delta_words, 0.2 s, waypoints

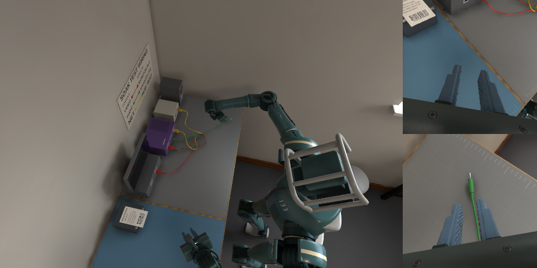R 174 1198 912, 43 85 31, 59 0 -81, 22. L -16 1080 216, -35 68 64, 88 0 48, 26. Base. Camera 1271, 3 84 55, 100 -4 0

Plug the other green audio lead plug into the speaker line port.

R right 14 down 18 away 9 tipaway 1 cw 2 tipright 1 L right 0 B500500500
